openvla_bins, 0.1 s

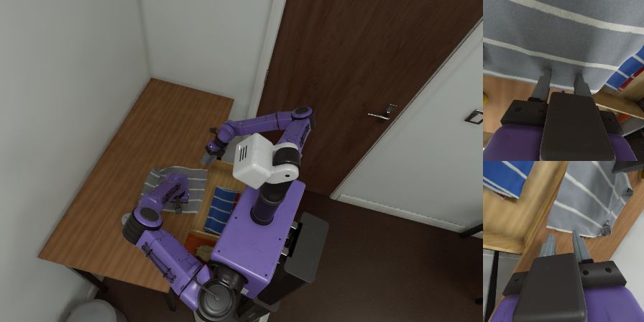R -173 4 1409, -56 69 46, -60 5 -80, 35. L -290 204 1320, -14 56 82, 99 8 11, 46. Base. Camera 1365, 14 -56 -82

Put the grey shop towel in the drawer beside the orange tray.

124 127 127 134 127 117 102 128 128 128 128 128 128 126 128 128 128
